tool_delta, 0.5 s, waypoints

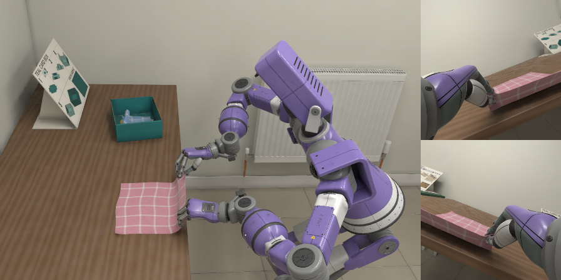R -51 996 1315, -51 78 -36, -82 -57 -8, 0, tips 14 40 124, 21 49 125, 2 47 126, -13 47 122. L -31 995 1086, -57 78 26, 82 57 8, 0, tips 14 -41 125, 21 -52 126, 5 -47 126, -12 -47 122. Base. Camera 1051, 3 54 84, 100 -6 0

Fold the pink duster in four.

R500522496536500511500t505534483i497480490m503490495 L501478496464500489500t505467483i498522490m500510494 B500500500
